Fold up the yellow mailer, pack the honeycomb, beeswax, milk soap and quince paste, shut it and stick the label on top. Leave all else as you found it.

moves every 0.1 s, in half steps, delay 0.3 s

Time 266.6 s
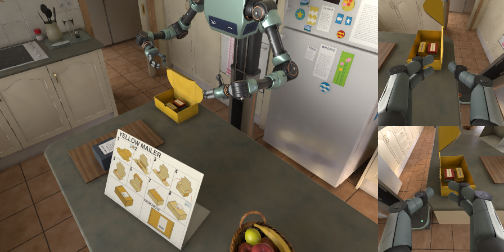C538 R450688637556547432422500437026t500478645i512521646m488521646e478668729 L520688551445547569578500563026t500522645i512479646m488479647e616667558

R510534490486476540500 L493534513465524522500
R514536482485474544500 L489538516461526523500
R517530477486476540500 L483530521465524522500
R524520470491486525500 L476518530477514514500
R532510464498494510500 L470510537
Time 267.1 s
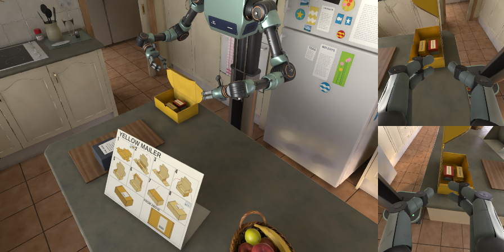C538 R452695634553555435436476427026t500478645i512521646m488521646e480671725 L517695553448555565585524547026t500522645i512479646m488479647e612670561

R537504460 L469502543
R535500460 L469498543
R523498476 L482498527
hold
hold
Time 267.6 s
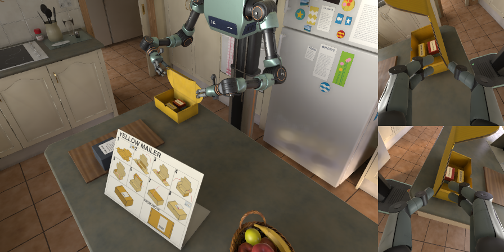C538 R460697624552557436442469425026t500478645i512521646m488521646e487678714 L509697563448557563585531542026t500522645i512479646m488479647e604677570

hold
R502496500489490512500 L500496502489512512500
R502494498479478524500 L497494504481524525500
R503494496476474530500 L497492504476526530500
R503494496476474530500 L497494504476526530500
R494494491478474530500 L491494496476526530500
